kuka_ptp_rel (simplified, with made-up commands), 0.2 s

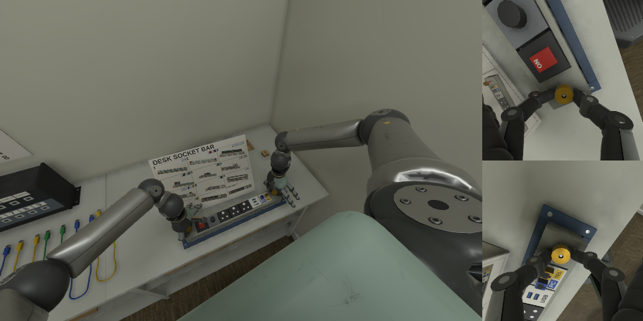R joints 63 60 -101 89 -58 -12 -87, 434 -407 63, -5 -2 -100, -91 -41 5, 23, tips 0 -24 145, 23 103 129, 0 17 147, -23 103 129. L joints 51 12 -79 74 -75 -37 103, 475 7 62, 3 -4 -100, -77 63 -5, 21, tips 0 22 145, 23 -102 130, 0 -17 146, -23 -99 132. Torso joints 917. Base. Head -30 50. Camera 122 -41 840, 56 -32 -77, -50 -87 0

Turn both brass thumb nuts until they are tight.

R: PTP_REL {A1 -1.98, A2 0.35, A3 2.99, A4 -0.35, A5 -0.83, A6 0.19, A7 14.59}
R: GRIP(4.3)
R: SET_thumb({thumb_x 0.0, thumb_y 20.6, thumb_z -8.9})
R: SET_index({index_x 0.0, index_y -6.6, index_z 4.6})
R: SET_middle({middle_x 0.0, middle_y -30.0, middle_z -15.7})
R: SET_ring({ring_x 0.0, ring_y -5.8, ring_z 4.7})
L: PTP_REL {A1 1.21, A2 1.60, A3 -2.57, A4 1.90, A5 2.88, A6 2.62, A7 -14.76}
L: GRIP(2.7)
L: SET_thumb({thumb_x 0.0, thumb_y -12.8, thumb_z -8.3})
L: SET_index({index_x 0.0, index_y 1.0, index_z 1.0})
L: SET_middle({middle_x 0.0, middle_y 17.6, middle_z -14.4})
L: SET_ring({ring_x 0.0, ring_y 5.9, ring_z 5.7})
